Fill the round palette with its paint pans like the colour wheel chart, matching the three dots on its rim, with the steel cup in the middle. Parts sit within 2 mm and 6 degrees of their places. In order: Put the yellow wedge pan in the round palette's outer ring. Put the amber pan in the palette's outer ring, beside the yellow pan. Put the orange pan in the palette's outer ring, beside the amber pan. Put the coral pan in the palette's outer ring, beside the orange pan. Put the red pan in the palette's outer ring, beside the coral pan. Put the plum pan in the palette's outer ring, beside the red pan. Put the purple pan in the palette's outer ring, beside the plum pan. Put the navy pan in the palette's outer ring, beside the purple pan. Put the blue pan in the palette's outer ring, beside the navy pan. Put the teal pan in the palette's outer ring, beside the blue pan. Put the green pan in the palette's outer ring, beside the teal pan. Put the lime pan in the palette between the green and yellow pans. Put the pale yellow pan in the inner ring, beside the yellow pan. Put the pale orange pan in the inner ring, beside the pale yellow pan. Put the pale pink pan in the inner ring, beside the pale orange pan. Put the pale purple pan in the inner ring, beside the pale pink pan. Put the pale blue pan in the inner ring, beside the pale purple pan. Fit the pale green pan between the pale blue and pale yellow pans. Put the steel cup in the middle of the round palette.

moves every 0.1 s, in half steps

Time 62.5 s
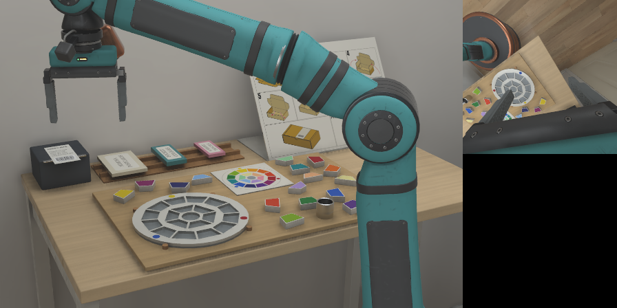C521 R436595547500600500400500491110

R503498499500500500460
R503504508500500500460
R504512521500500500460
R505528544500504500461
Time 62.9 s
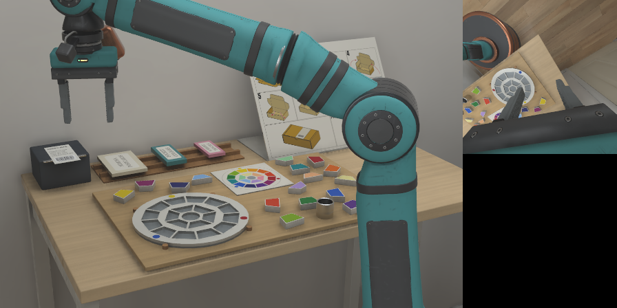C521 R437596548500600500400500491054

R507542567500506500500
R508562591500512500500
R509580613502518501500
R509596627502526501500
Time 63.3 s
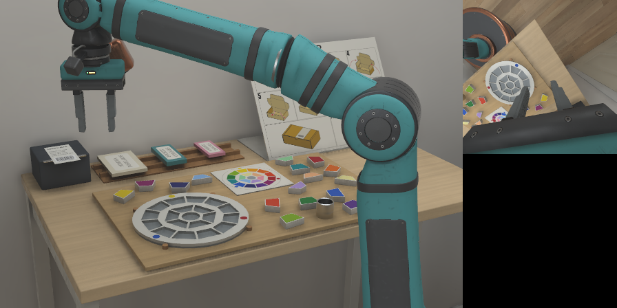C521 R437606563500600499400500498043

R510604634502530501500
R511610632502532501500
R510614629503534499500
R511618623503536499500
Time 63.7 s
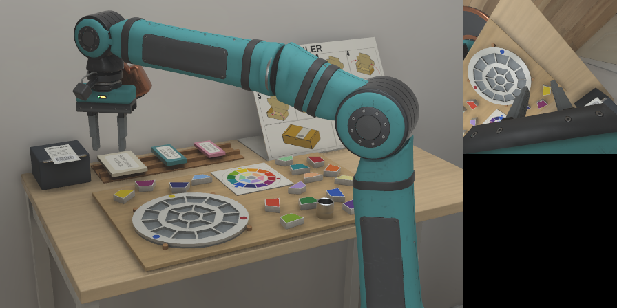C521 R439624584500600500401500515043

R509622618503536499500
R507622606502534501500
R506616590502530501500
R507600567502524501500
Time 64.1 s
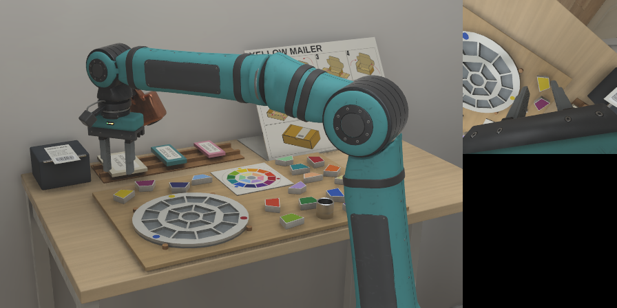C521 R440643601500600500406500533043

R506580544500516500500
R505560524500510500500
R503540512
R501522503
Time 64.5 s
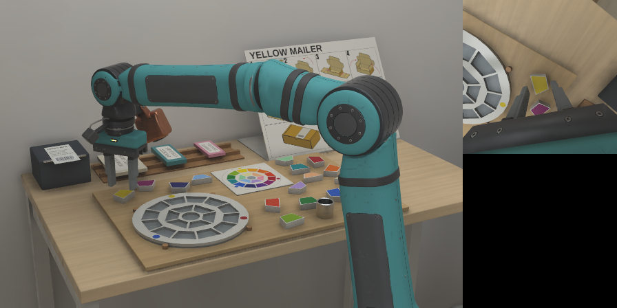C521 R440653606500600499408500539043

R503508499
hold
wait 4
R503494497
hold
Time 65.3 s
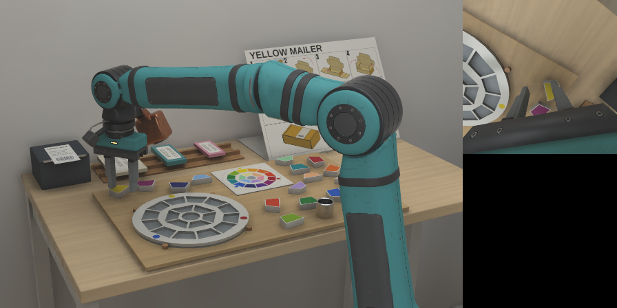C521 R440654606500600500408500539043

hold
hold
hold
R497490507
R489486519
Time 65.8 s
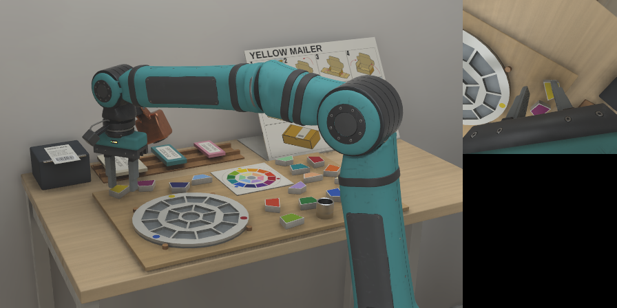C521 R440653606500600500408500539043

R483490532
R481498538500502500500
R484504530
R491508520
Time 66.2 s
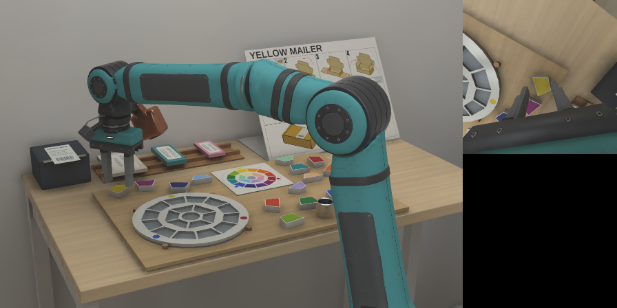C521 R437653611500600499408500539043

R497504507502500501500
hold
hold
R503498499
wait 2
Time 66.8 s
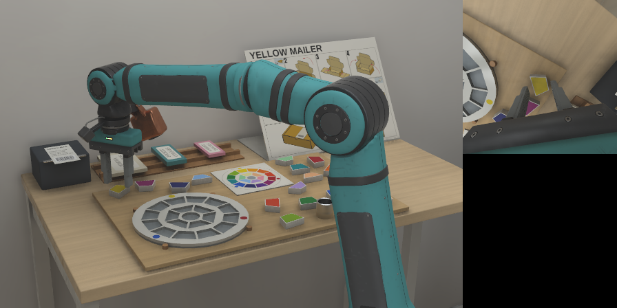C521 R436654612500600500408500539043

hold
R501504498
R501512498
R501520498
R501522498
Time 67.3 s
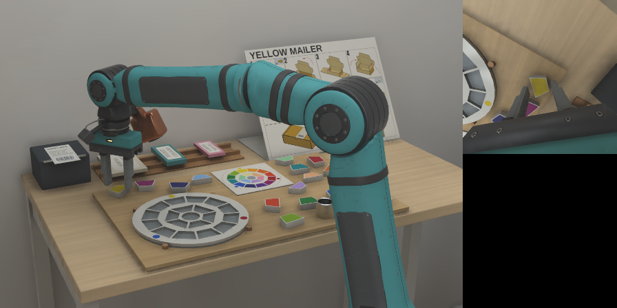C521 R436656612500600500408500539043

R501516498
hold
hold
R503498499500498500460
